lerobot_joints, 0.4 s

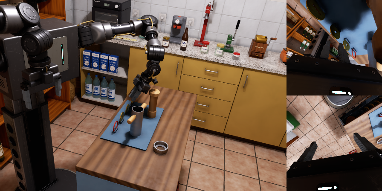R joints 132 30 -93 138 -73 37 -157, 346 -173 341, 0 0 -100, 0 100 0, 110. L joints 109 65 -126 118 -67 26 20, 339 372 118, -34 -33 -88, 84 -53 -12, 24. Torso joints 803. Camera 1050 -615 825, -47 73 -49, 80 59 9
{"right_j1.pos": 131.6, "right_j2.pos": 30.0, "right_j3.pos": -92.6, "right_j4.pos": 137.8, "right_j5.pos": -73.4, "right_j6.pos": 37.2, "right_j7.pos": -157.3, "right_grip.pos": 100, "left_j1.pos": 109.3, "left_j2.pos": 65.2, "left_j3.pos": -126.5, "left_j4.pos": 118.4, "left_j5.pos": -67.2, "left_j6.pos": 26.3, "left_j7.pos": 20.4, "left_grip.pos": 22, "t1.pos": 802.9}

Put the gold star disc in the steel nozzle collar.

{"right_j1.pos": 131.6, "right_j2.pos": 29.9, "right_j3.pos": -92.5, "right_j4.pos": 137.9, "right_j5.pos": -73.3, "right_j6.pos": 37.2, "right_j7.pos": -157.1, "right_grip.pos": 100, "left_j1.pos": 107.9, "left_j2.pos": 67.9, "left_j3.pos": -123.6, "left_j4.pos": 123.3, "left_j5.pos": -66.9, "left_j6.pos": 19.2, "left_j7.pos": 32.3, "left_grip.pos": 22, "t1.pos": 803.0}
